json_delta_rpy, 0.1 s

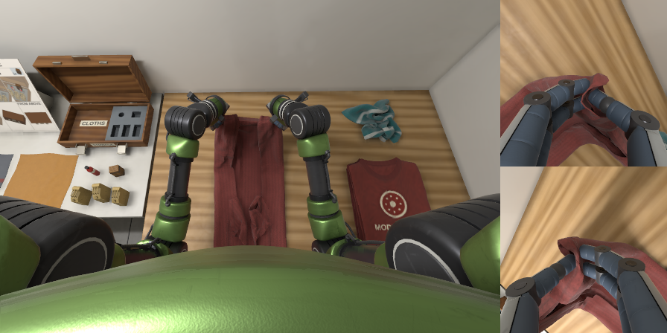R 525 -96 233, 37 0 -93, -70 -66 -28, 1, tips 0 -16 145, 12 3 146, -12 3 146. L 524 107 234, 38 0 -93, 70 -65 28, 0, tips 0 13 144, 12 -1 145, -12 0 145. Base. Head 0 68. Camera 89 0 886, 37 0 -93, 0 -100 0

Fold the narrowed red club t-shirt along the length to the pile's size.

{"right": {"position": {"x": 1.2, "y": 0.0, "z": -0.6}, "grip": 0.00}, "left": {"position": {"x": 1.2, "y": 0.0, "z": -0.6}}, "base": {"forward": -6.3, "left": 0.0, "turn_left": 0.0}}
